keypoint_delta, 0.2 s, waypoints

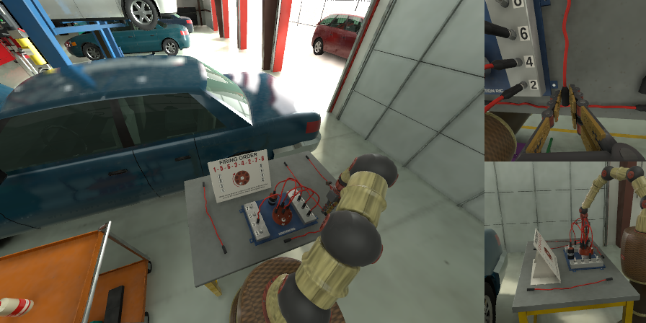R 523 945 492, -11 99 -12, 94 14 30, 17. Base. Camera 1011, 0 71 70, 100 0 0

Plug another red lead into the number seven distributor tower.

R501498500515501503483497493 B500500500
